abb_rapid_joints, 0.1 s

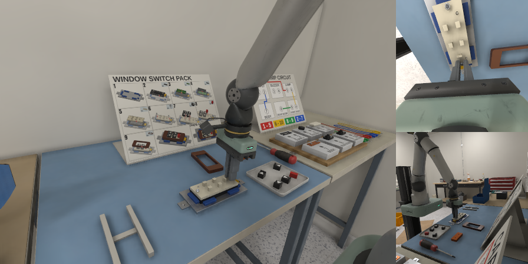R joints 27 29 21 129 -24 26 -68, 425 -52 42, 0 0 -100, 99 -14 0, 7. Torso joints 557. Camera 91 307 346, 76 -54 -36, -56 -82 6
MoveAbsJ [26.6,28.6,21.5,128.9,-23.6,25.8,-68.2], vmax, fine, tool0;
g_MoveTo 7.4;
Set_torso [556.6];

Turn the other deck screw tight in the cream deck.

MoveAbsJ [20.2,27.8,14.3,128.9,-16.1,24.6,-47.5], vmax, fine, tool0;
g_MoveTo 0.3;
